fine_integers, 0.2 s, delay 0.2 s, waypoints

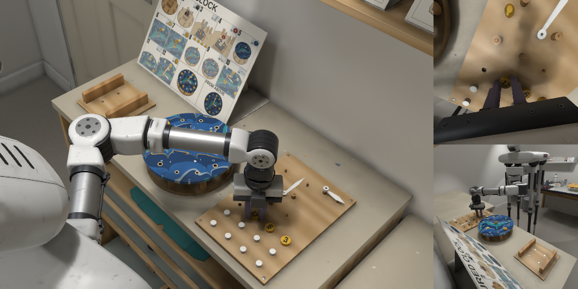R 704 -83 13, 0 0 -100, 53 -85 0, 22. Base. Camera 23 -420 1020, 58 39 -72, 57 -82 2
70450,-8340,1336,30178,8712,-80,2223,0,0,0

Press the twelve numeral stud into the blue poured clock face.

70629,-8101,3231,30158,8845,77,1129,13,1,1
